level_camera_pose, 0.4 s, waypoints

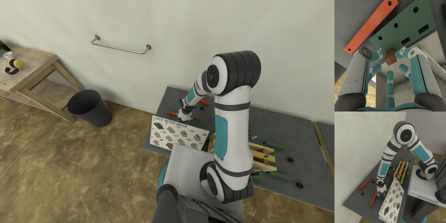R 130 825 397, 0 100 0, -30 0 -95, 48, tips 0 -32 146, 31 -10 146, 19 26 146, -19 26 146, -30 -10 146. Base. Camera 949, 0 86 50, 100 0 0
R532706349500600500470500405048t500500500i500500500m500500500r500500500l500500500 B500500500

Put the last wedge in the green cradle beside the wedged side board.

R532711349 B500499500
